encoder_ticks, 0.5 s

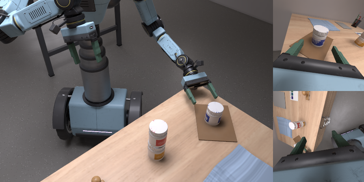R joints 75 1 -65 98 -120 101 105, 420 103 320, 29 24 -93, -28 -90 -32, 88. L joints -30 11 36 102 -109 11 -48, 310 564 60, 88 39 -25, 41 -91 0, 96. Torso joints 182. Camera 1143 336 838, -74 -6 -67, -8 100 -1
2900,2061,1308,3165,683,3198,3239,88,1710,2172,2455,3204,812,2168,1505,96,182

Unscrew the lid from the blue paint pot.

2900,2061,1308,3165,683,3197,3238,88,1797,2207,2434,3113,801,2168,1497,88,182
